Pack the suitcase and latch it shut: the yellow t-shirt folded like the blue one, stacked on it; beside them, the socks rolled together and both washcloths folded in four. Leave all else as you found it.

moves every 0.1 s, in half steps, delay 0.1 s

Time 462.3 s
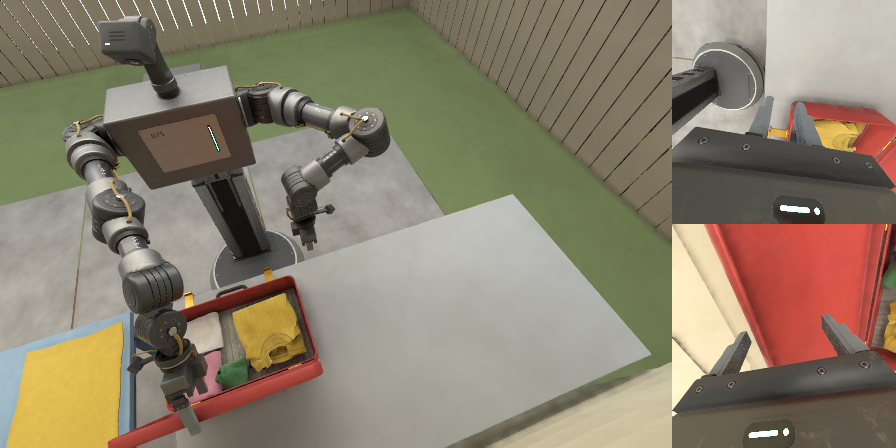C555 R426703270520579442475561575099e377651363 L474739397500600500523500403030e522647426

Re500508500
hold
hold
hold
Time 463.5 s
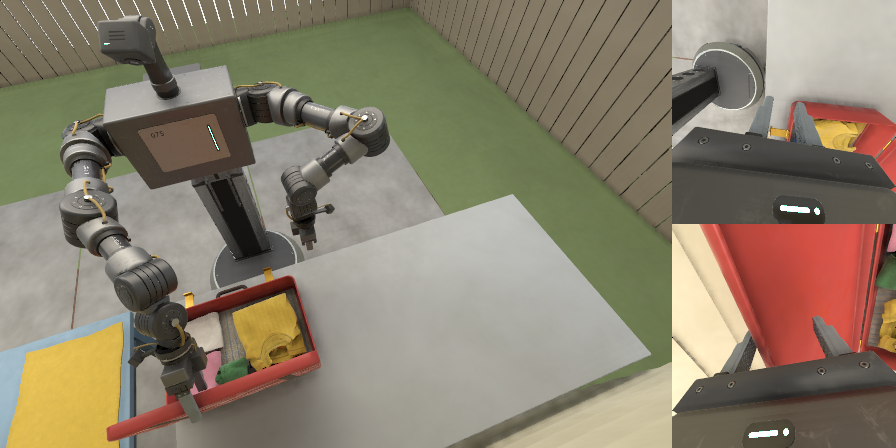C555 R424701276519580443474561575076e365642356 L474739398500600500523500403030e522647426

R488494532508500501500
R488496532508500501494
R489494528
R489496524506500501497
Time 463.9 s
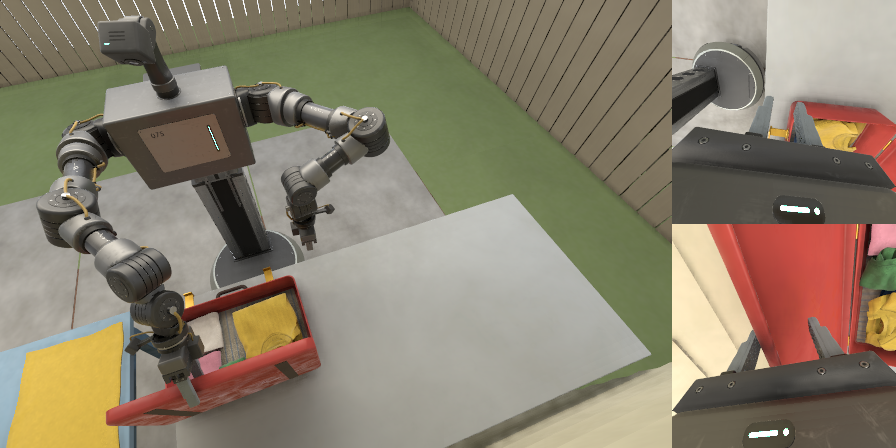C555 R422699281519581445474558577064e360638355 L474739397500600500523500403030e522647426

R492496519
R495498513504500501500
R497498507
hold
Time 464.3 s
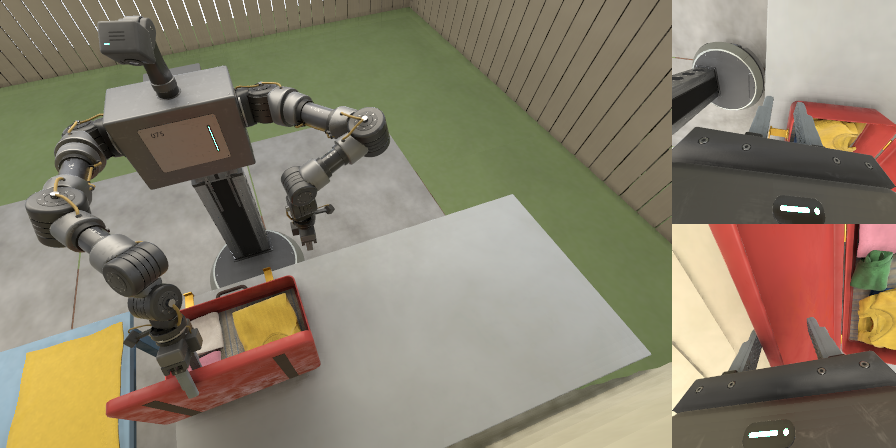C555 R421699285518583447473556579062e357636354 L474739397500600500523500403030e522647426

hold
hold
R497498507500500500497
R495496515502500500493
R491496525
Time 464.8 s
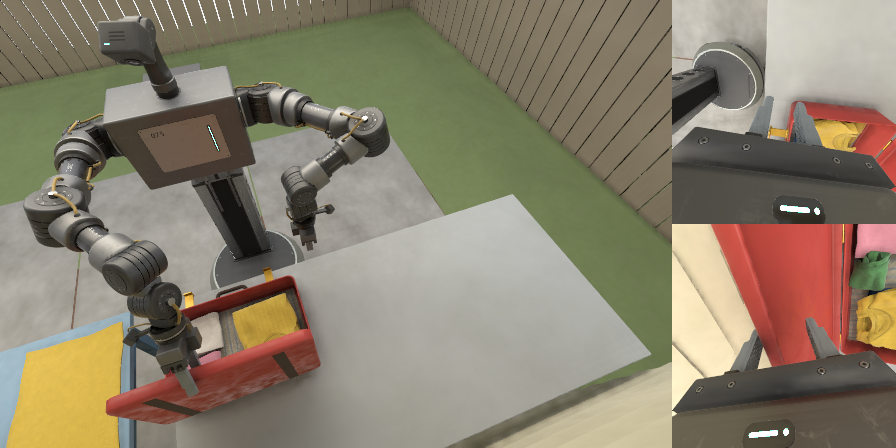C555 R420698285518583447473556579055e356636354 L474739397500600500523500403030e522647426

R490496531504500501495
R487496538504500503500
R486496542504500503496
R483498546
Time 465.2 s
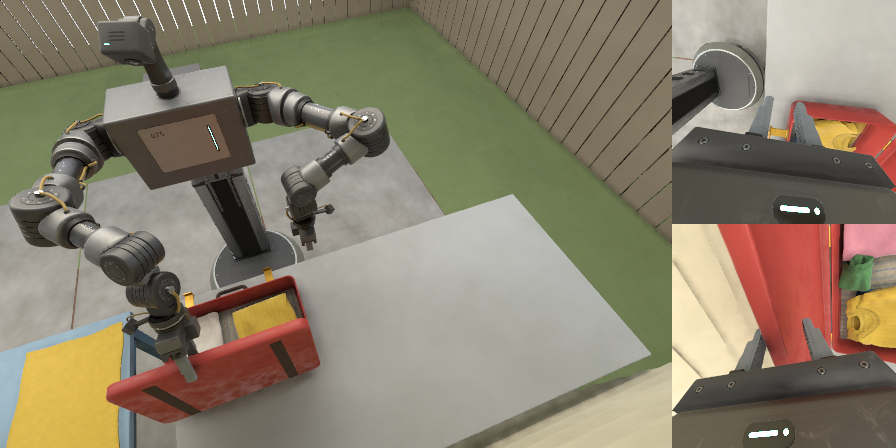C555 R418697293517584449473554580046e351633352 L474739397500600500523500403030e522647426

R483502546504500501497e472484495
R483504546
R485504546
R485506546502500500500e480484500
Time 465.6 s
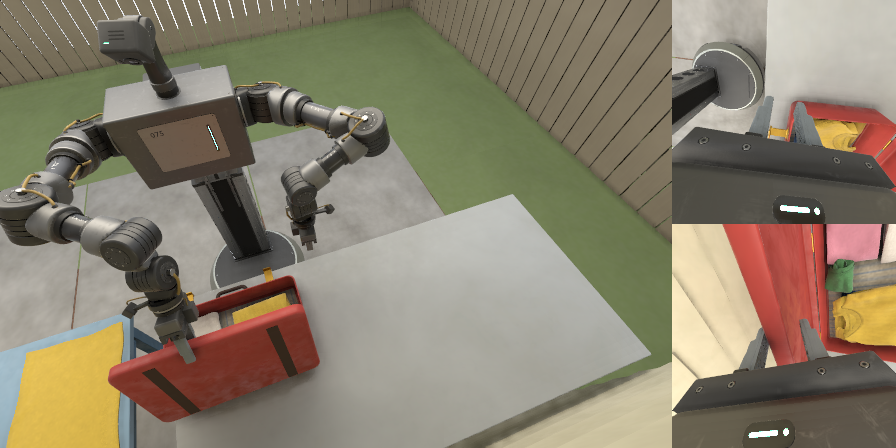C555 R415698301517585450473552581043e347631351 L474739397500600500523500403030e522647426

R486506544e483478503
R484508544e485480503
R484510544
R484512542e489488502
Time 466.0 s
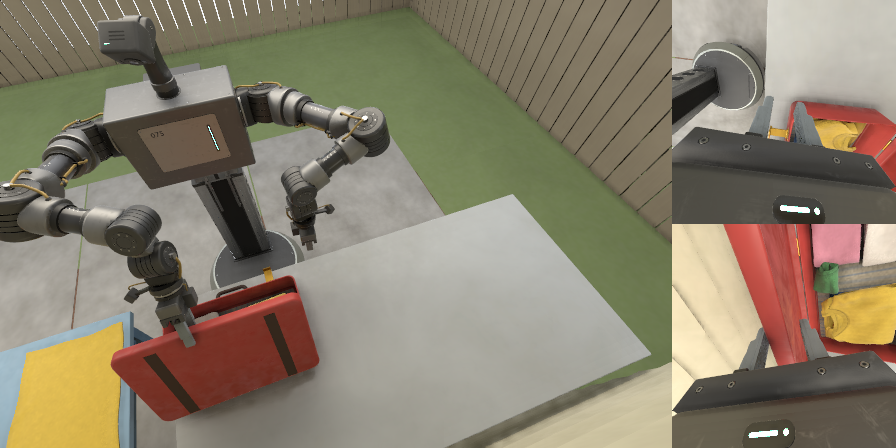C555 R412700311517585451473552581043e342627352 L474739397500600500523500403030e522647426

R486514542e493482505
R486518540500500500500e495488503
R486520540498500500500e494496501
R487522538e496502499
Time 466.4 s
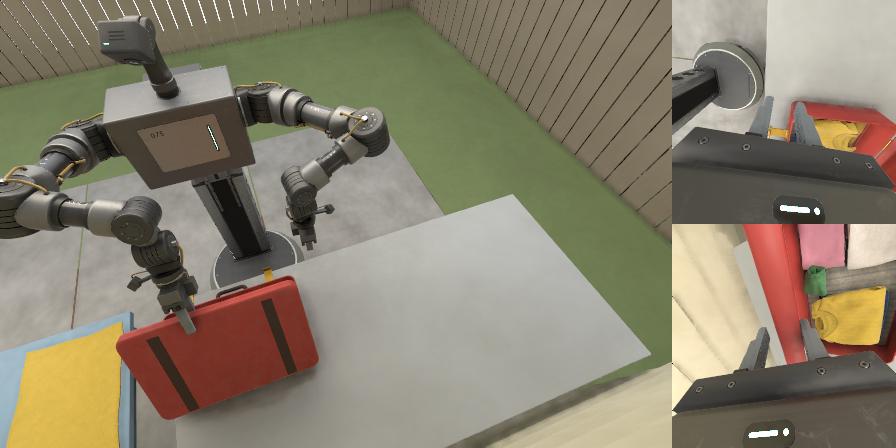C555 R409703320517585450473553580043e340625352 L474739397500600500523500403030e522647426

R487524536498500500500e502494502
R490526533498500500500e507488505
R491524527498500500500e509490506
R494520521
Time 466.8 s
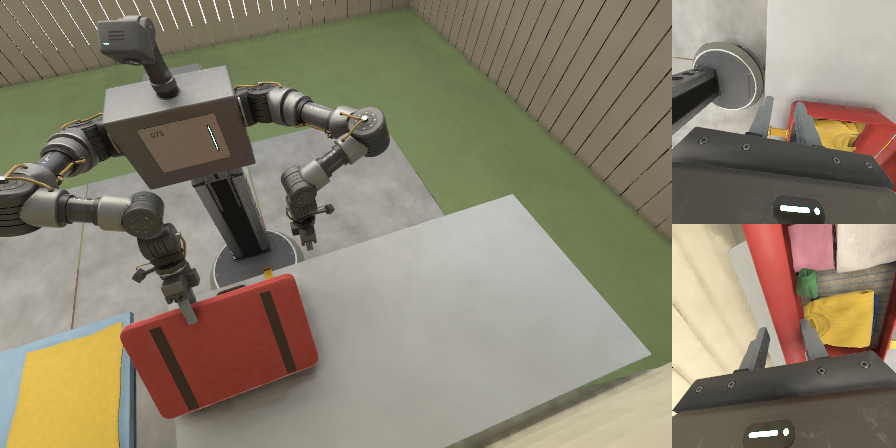C555 R407708326517584449473554580043e341623353 L474739397500600500523500403030e522647426

R495514513
R497508507
hold
hold
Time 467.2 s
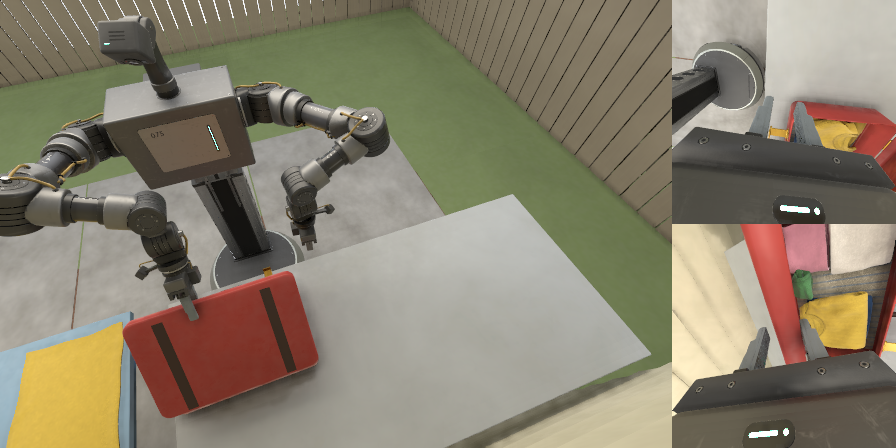C555 R406710328517584449473554580043e341624353 L474739397500600500523500403030e522647426

hold
R499504504498500500500
R498508510498500500503
R495516517498500500500
R492522521498500500505
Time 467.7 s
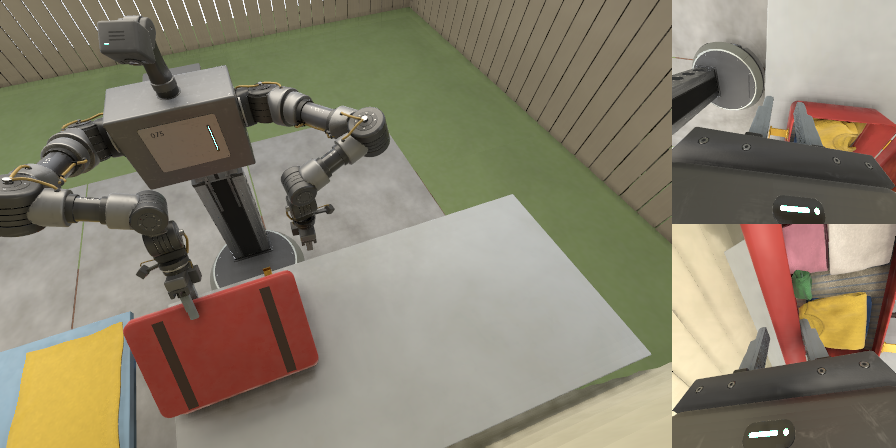C555 R405711330517583448473555579045e342625353 L474739397500600500523500403030e522647426

R491528525496500499500
R491530527494500497500
R491532529
R491536529496500499504
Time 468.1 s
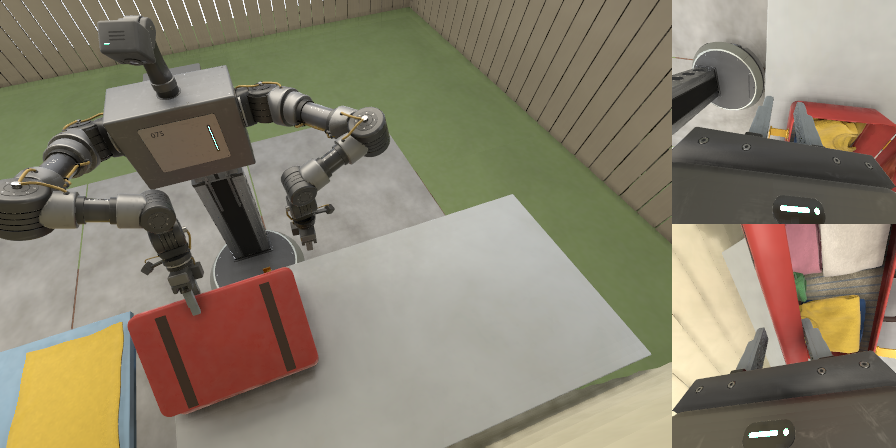C555 R404718335519582445474558577048e345628352 L474739397500600500523500403030e522647426

R491536527496500499500e531506508
R491536525496500499504e538498513
R494536523496500499500e537504511
R494536523496500497503
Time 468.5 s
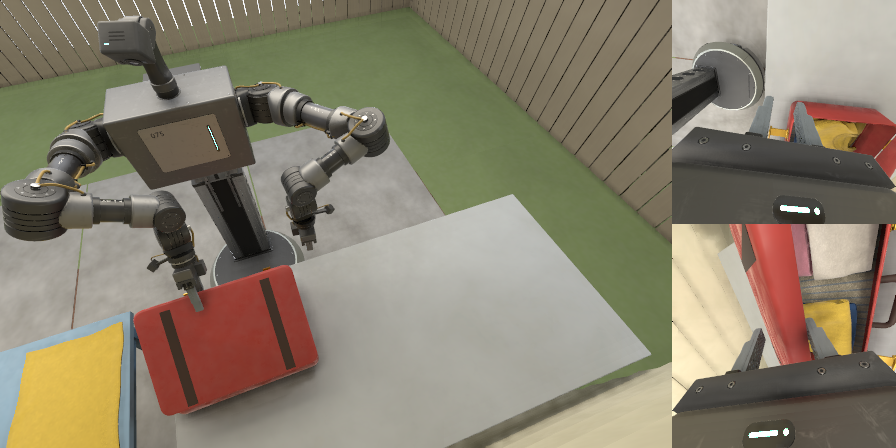C555 R402724340519580443474560576056e350629353 L474739397500600500523500403030e522647426

R492540523496500497500
R492540521496500499504
R492540519496500499500
R493540517496500499503
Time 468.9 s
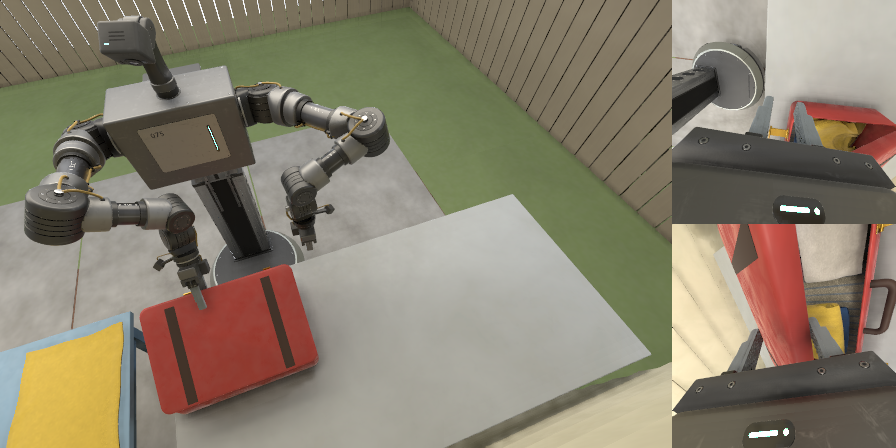C555 R401733345520578441475563574064e357636354 L474739397500600500523500403030e522647426

R495542515496500499500
R495544515496500499504
R495544513496500499500
R496544511496500499500e527538507
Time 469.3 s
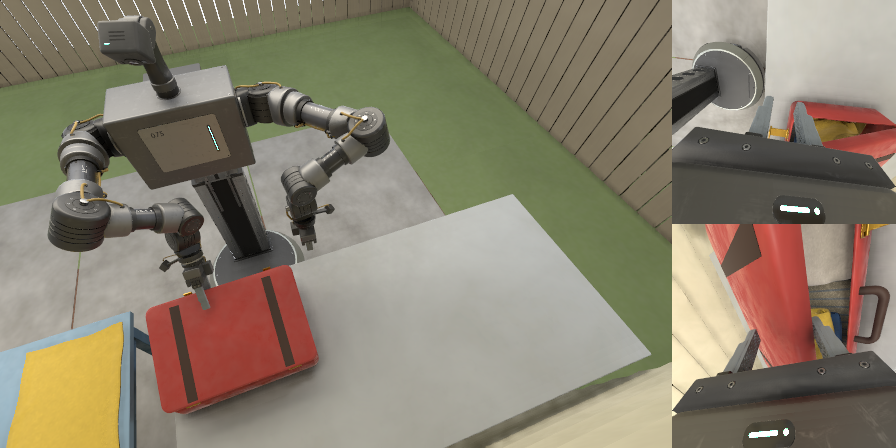C555 R400741348521576439475565572071e362642355 L474739397500600500523500403030e522647426

R496544509496500499500e527536509
R496542509496500499504e523540508
R497540507e517542505
R497536506e512536502
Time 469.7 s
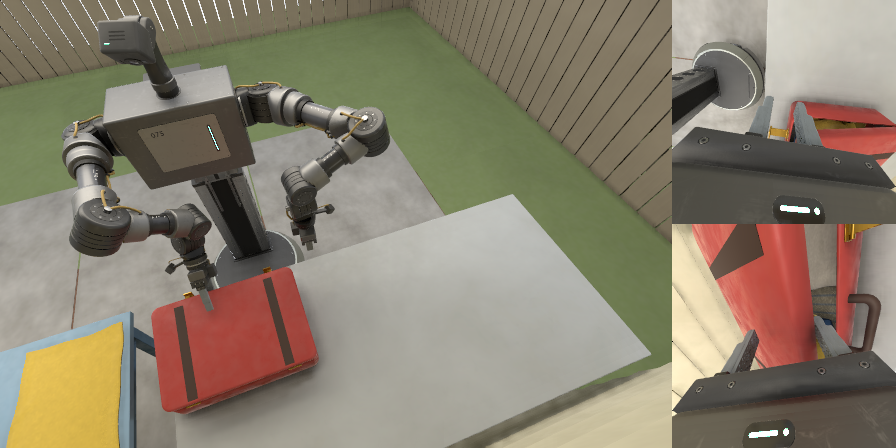C555 R399751350521575437476567571076e368653356 L474739397500600500523500403030e522647426

R497526504
R497516504498500498500
R498508502
R500504502500500500500
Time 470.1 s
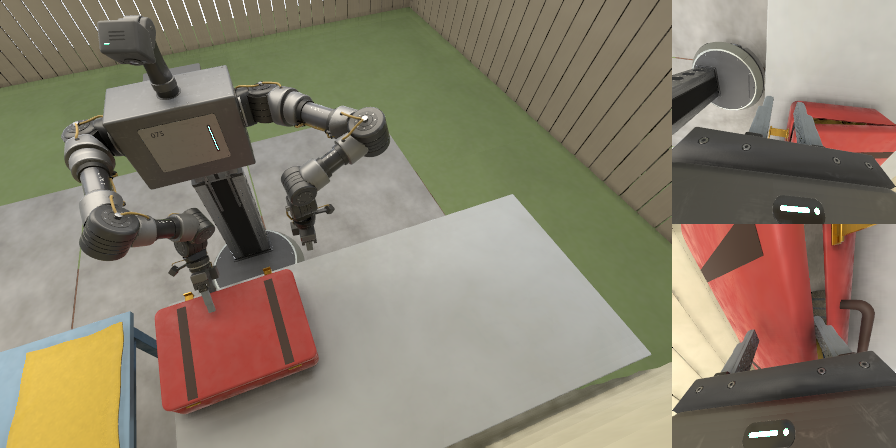C555 R398755350522574436476567570076e369657357 L474739397500600500523500403030e522647426

hold
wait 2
R500500500
R500502502
R499504504
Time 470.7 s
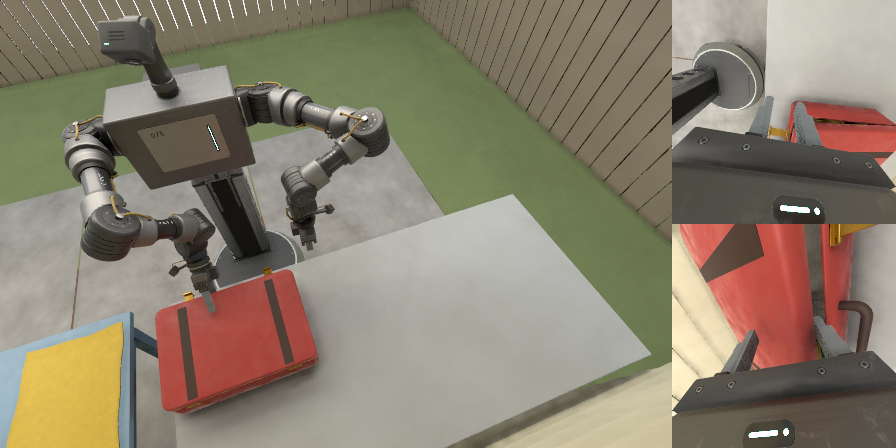C555 R398755351522574436476567570076e369657357 L474739397500600500523500403030e522647426

R499504504
R499502506
R499502506
R497502506
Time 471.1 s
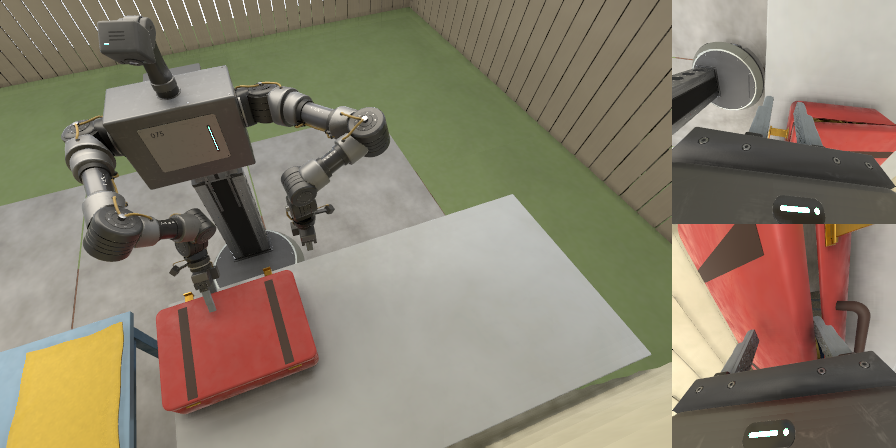C555 R398756351522574436476567570076e370658357 L474739397500600500523500403030e522647426

R497502506
R497502506
R497504507
R496506509
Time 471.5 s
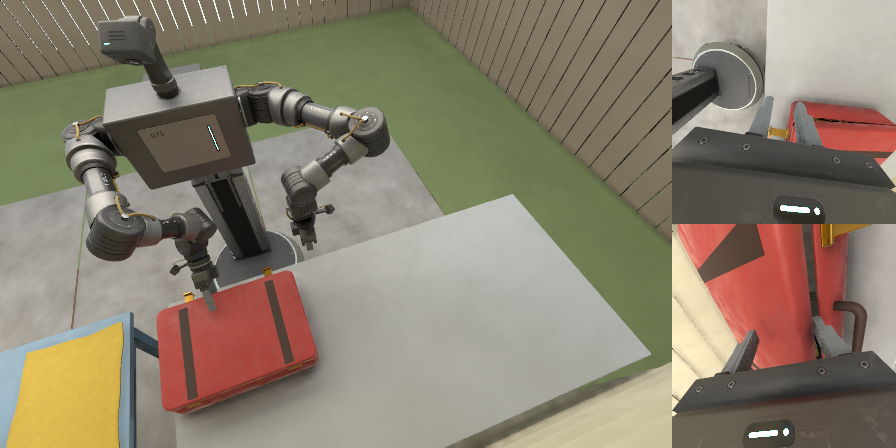C555 R398756352522574436476568570075e371659358 L474739397500600500523500403030e522647426

R496508509
R496510511
R495510513
R495512515
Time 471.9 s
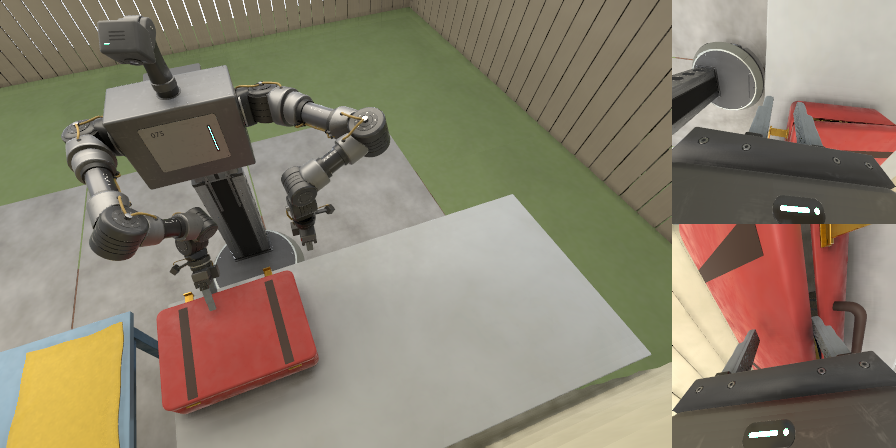C555 R398756352522573435477568569073e372660359 L474739397500600500523500403030e522647426

R495514515
R495516513
R493518515
R493520517
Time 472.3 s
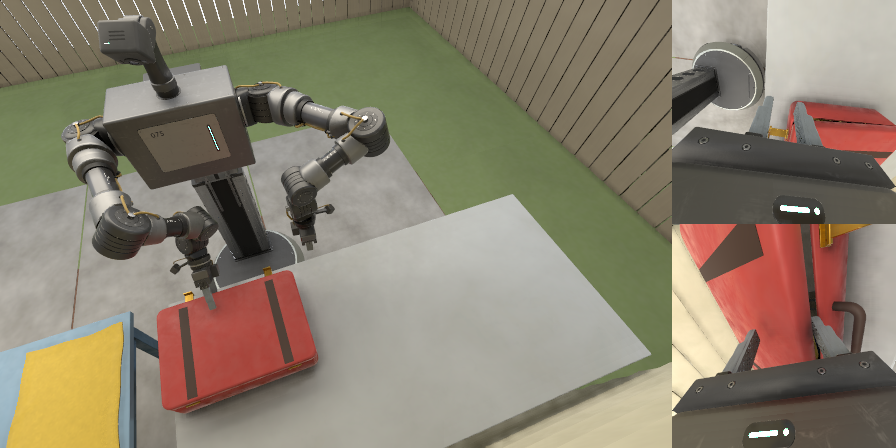C555 R398756353522572435477569569072e373660359 L474739397500600500523500403030e522647426

R492520519
R492522519
R492522521
R492522519
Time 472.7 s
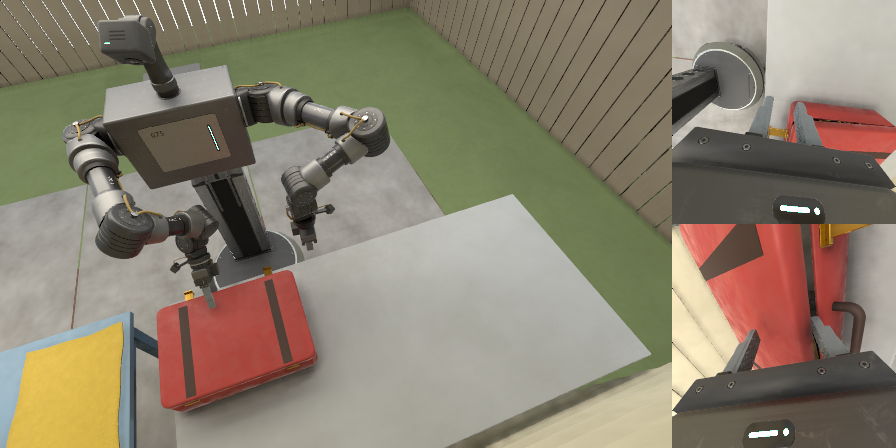C555 R398756354522572434477569568072e375661360 L474739398500600500523500403030e522647426

R492522521
hold
R493524517
hold
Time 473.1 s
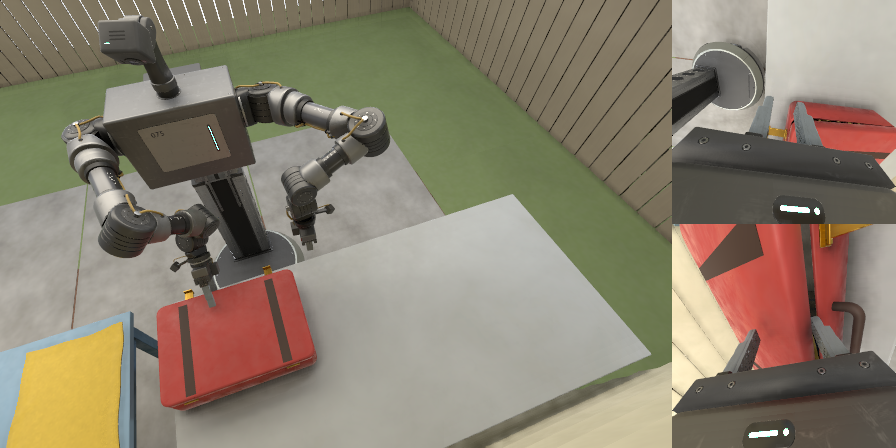C555 R397756355522572434477569568072e375661361 L474739398500600500523500403030e522647426

hold
hold
R495518515
R496514511
R497508507
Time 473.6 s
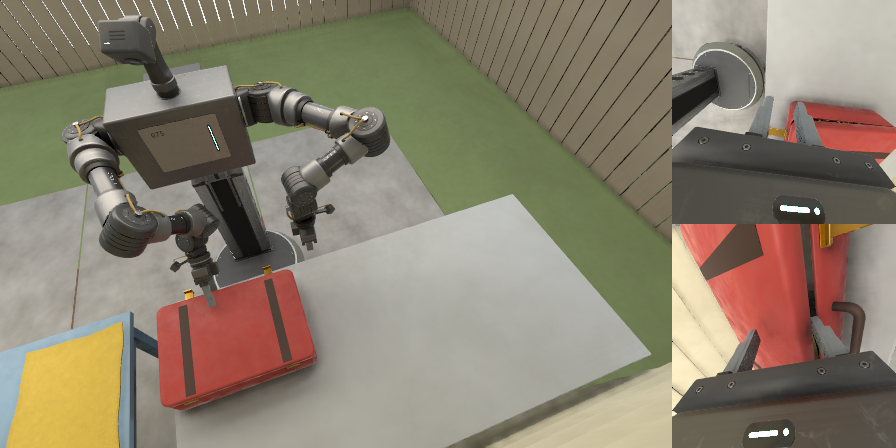C555 R397756355522572434477569568073e376661361 L474739397500600500523500403030e522647426

R498504502
R498500500
R500496498
R500496498
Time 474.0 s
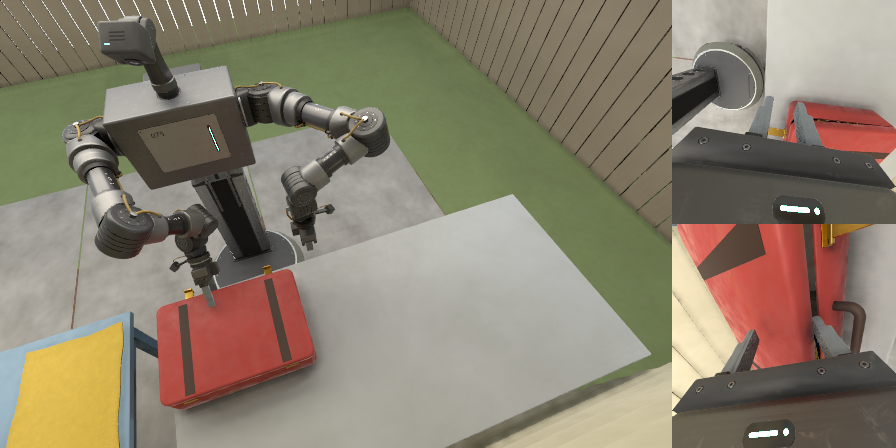C555 R397756355522574436476568570075e373660359 L474739397500600500523500403030e522647426

hold
hold
hold
hold
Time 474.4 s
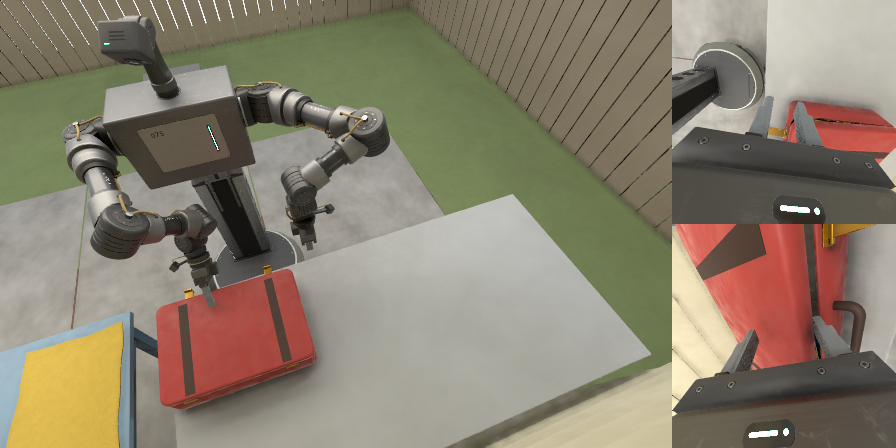C555 R397756355521574437476567570076e373659359 L474739397500600500523500403030e522647426

hold
R498500500
R498500502
R495502503
R497502504
R497504504
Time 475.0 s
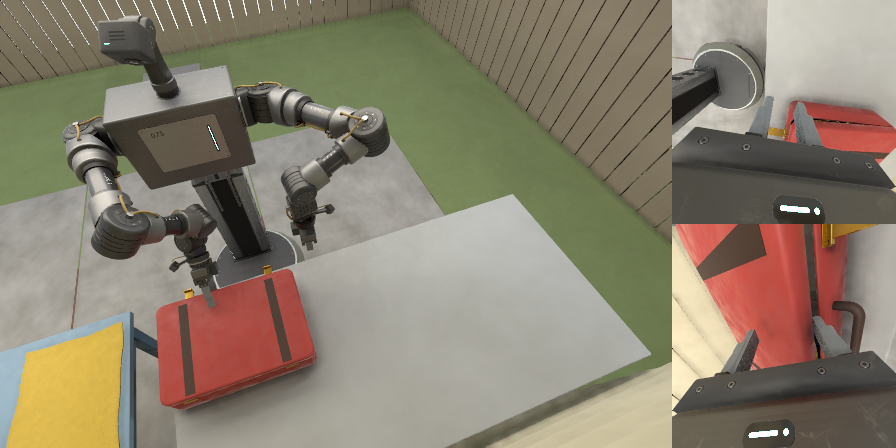C555 R397756355522574437476567570076e373660359 L474739397500600500523500403030e522647426

R499504506
R499504506
R499504506
R497504504
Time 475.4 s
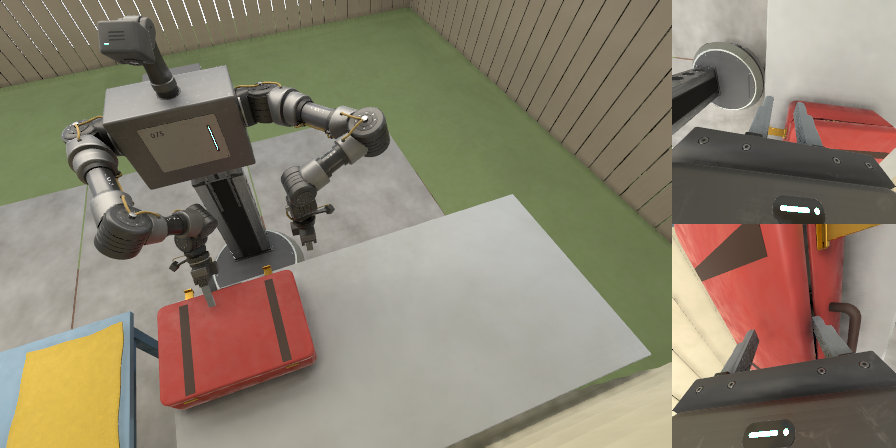C555 R397757356522574437476567570076e374661360 L474739397500600500523500403030e522647426

R497504506
R497504506
R499504506
R499502506e515496509
